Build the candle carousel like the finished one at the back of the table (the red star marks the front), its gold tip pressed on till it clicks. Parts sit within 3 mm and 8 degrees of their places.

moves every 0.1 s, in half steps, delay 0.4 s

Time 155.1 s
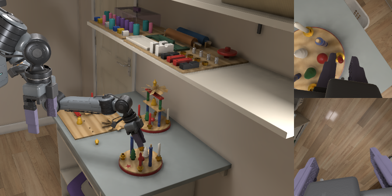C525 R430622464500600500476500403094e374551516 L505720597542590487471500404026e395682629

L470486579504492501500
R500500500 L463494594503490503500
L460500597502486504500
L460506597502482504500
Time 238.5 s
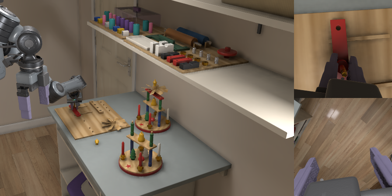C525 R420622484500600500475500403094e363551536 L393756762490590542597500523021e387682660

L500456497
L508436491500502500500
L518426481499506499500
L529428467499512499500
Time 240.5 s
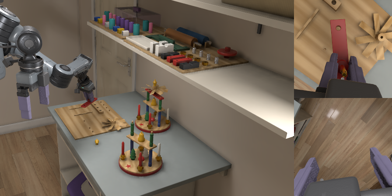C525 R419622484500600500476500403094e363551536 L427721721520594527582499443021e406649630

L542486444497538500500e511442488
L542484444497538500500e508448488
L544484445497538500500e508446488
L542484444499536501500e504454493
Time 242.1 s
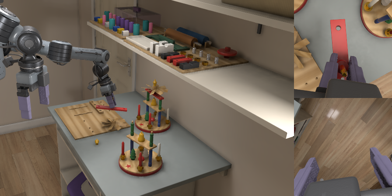C525 R420622484500600500476500403094e363552536 L466707671531594489479495402021e409616620

L544482445500538494500e500534500
L541484445500536494500e500556503
L542484438498536493500e500552506
L546486434498536493500e505532513
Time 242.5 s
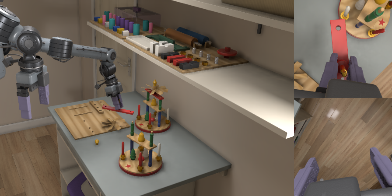C525 R419622484500600500476500403094e363551536 L475703658530593480452496412021e410612622

L553486429498536493500e513512527
L559486423496534493500e518496533
L563490419497528494500
L562498423497520497500
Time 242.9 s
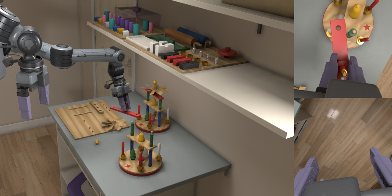C525 R419622484500600500476500403094e363551536 L485699645527592471429499430021e410621622

L553504435497512497500
L538510457
L523510472497500500500
L511504488
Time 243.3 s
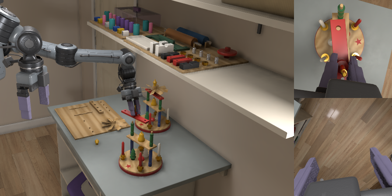C525 R420622484500600500475500403094e363552536 L498698628522591464414500449021e414622630

hold
L501500499
hold
hold
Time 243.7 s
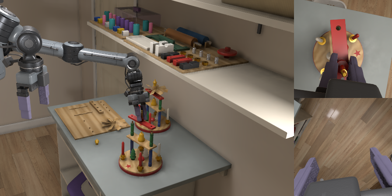C525 R419622484500600500475500403094e363552536 L505700619521590462412500452021e419623644

hold
L500512500
L500524500
L500524500
L500516500
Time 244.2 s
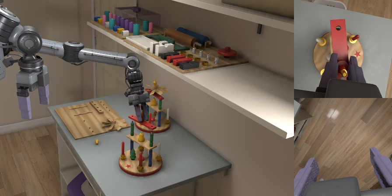C525 R419622484500600500475500403094e363552536 L505700619521590462412500452021e419623645

L501514499
L500514500
L500512503
L501512499e500508511
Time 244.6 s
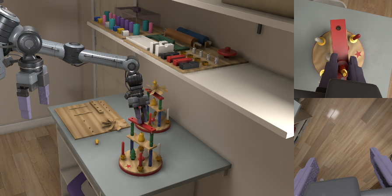C525 R419622484500600500476500403094e363552536 L505703619521590462412500452021e419625647

Le502504510
hold
hold
hold
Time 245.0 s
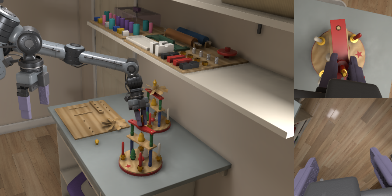C525 R419622484500600500476500403094e363552536 L505706619521590462412500452021e419627649

L500502500500500500513
hold
hold
hold
hold
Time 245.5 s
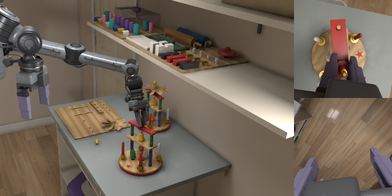C525 R419622484500600500475500403094e363551536 L505707619521590462412500452021e419628650

hold
hold
hold
R500496500 L500494500
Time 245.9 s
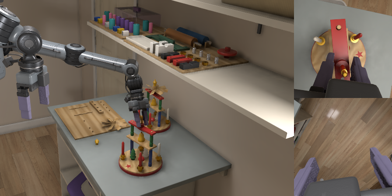C525 R420622484500600500476500403094e363551536 L505708619521590462412500452032e419628650

R500484500e500484500 L500482500e500484497
R500466500e500466500 L500468500e500468500
R500454500e499456499 L500454500e500456494
R500452500e496456496 L499450499e498454490
R500454500e497458497 L499454499e498458493
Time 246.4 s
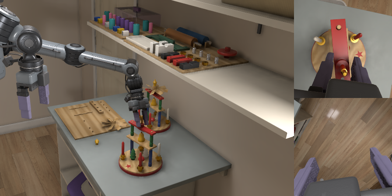C525 R419621484500600500475500403094e363551536 L505707619521590462412500452034e419628650

R500460500e501462499 L500462500e500462500
R500462500e501462499 L500462500e500462500
R500464500e501462501 L500464500e500464503
R500474500e506464505 L500474500e502468513
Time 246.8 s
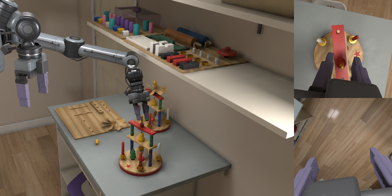C525 R419611484500600500476500403094e362543536 L505696619521590462412500452034e419619649

R500490500e506480505 Le500484511
hold
hold
hold
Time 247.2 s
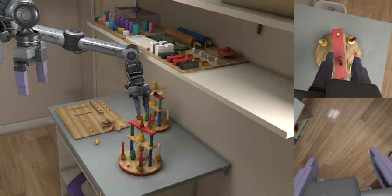C525 R420602484500600500476500403094e362534536 L505688619521590462412500452034e419610649

hold
hold
L501500499500498500500
L507502496496490502500e498504496
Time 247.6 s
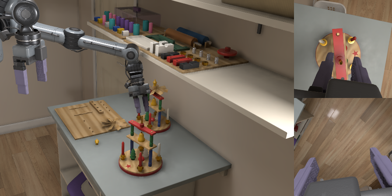C525 R419602484500600500475500403094e363531536 L505688619521590462412500452034e419608650

L515504493490480502500
L521506490484472502500
L525508488480464503500e494514478
L528508488476458505500e489520471
L531506488473454505500e488520469
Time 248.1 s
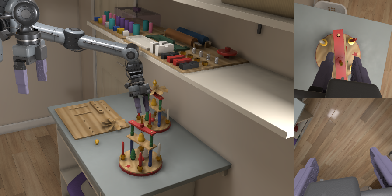C525 R420602484500600500475500403094e363531536 L506688619522590461414499449034e419608650

L534502488469452507500e488520472
L529500486465452508500e486522471
L527498489463454509500e485522469
L522496491463458509500e484522468
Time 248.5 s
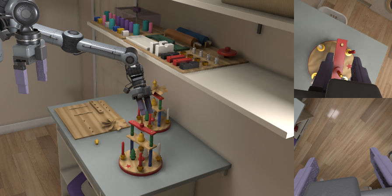C525 R420602484500600500475500403094e363532536 L510689616529585457428490432034e418611646

L517492491465462511500e484520471
L511492491468468511500e485518475
L508490491471474511500e484514474
L505492494475478509500e487516479
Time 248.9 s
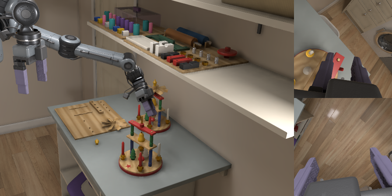C525 R420602484500600500475500403094e363531536 L517690613542574448461463415034e415616640

L503492494480484506500e490512485
L503494497485488505500e493508490
L500498497492494503500
L499500499
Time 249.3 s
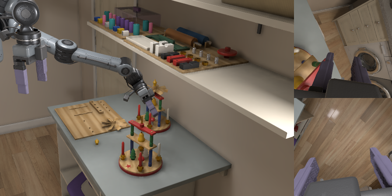C525 R420602484500600500475500403094e363531536 L520688612550565443486441421034e412620634

hold
hold
hold
L500502503
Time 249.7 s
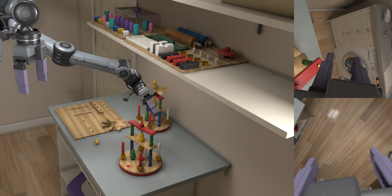C525 R419602484500600500475500403094e363531536 L521687611553560440496431427034e410622632

L499512518501498501500
L497530541504494501500
L493550571509492503500e493534516
L486570597513490504500e491548524
L478584622516488504500e487556531
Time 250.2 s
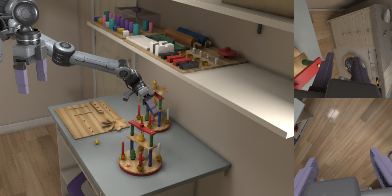C525 R420602484500600500476500403094e363531536 L521687611553560440496431427034e410622632

L470590639517488505500e480566542
L458596655523490508500e473574549
L444594664526492508500e466576553
L434590666529494508500e458576556
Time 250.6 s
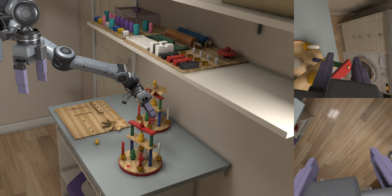C525 R420602484500600500475500403094e363531536 L518700629555566449503437422034e409628635

L422582661530498509500e449574559
L415572651530500512500e442572561
L412562637529504513500e438564563
L413554621529508513500e437556561
